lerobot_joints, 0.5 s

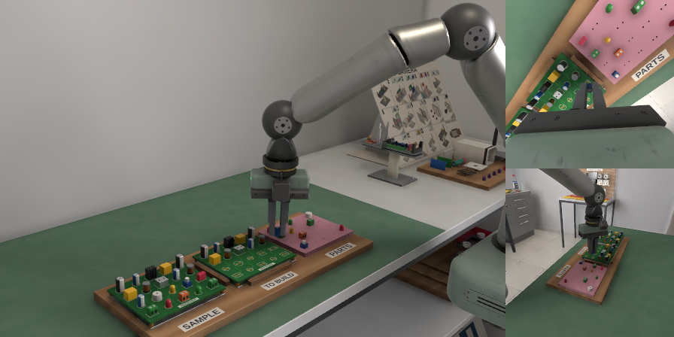R joints -63 35 -15 91 10 56 87, 383 443 925, 0 0 -100, -67 -75 0, 10. Torso joints 477. Camera -306 1200 1397, 67 -67 -32, -70 -72 3
{"j1.pos": -63.0, "j2.pos": 34.7, "j3.pos": -15.2, "j4.pos": 90.9, "j5.pos": 10.1, "j6.pos": 55.8, "j7.pos": 86.5, "grip.pos": 9, "t1.pos": 477.3}

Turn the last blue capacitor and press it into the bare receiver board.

{"j1.pos": -56.5, "j2.pos": 41.2, "j3.pos": -0.6, "j4.pos": 77.5, "j5.pos": 0.2, "j6.pos": 61.2, "j7.pos": 31.7, "grip.pos": 0, "t1.pos": 476.8}
